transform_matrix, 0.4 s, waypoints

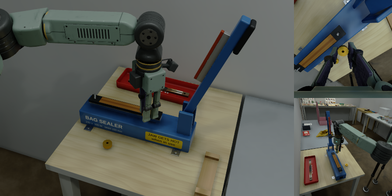R 585 -374 123, -1 0 -100, -85 -53 0, 26. Base. Camera -114 -377 736, 77 0 -63, 3 -100 3
matrix: 0.531 -0.847 -0.006 0.585 -0.847 -0.531 0.001 -0.374 -0.004 0.005 -1.000 0.123; gripper: 0.026
base: 0.000 0.000 0.000

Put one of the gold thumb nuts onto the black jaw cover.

matrix: 0.751 -0.660 0.003 0.616 -0.660 -0.751 -0.003 -0.400 0.004 0.000 -1.000 0.130; gripper: 0.017
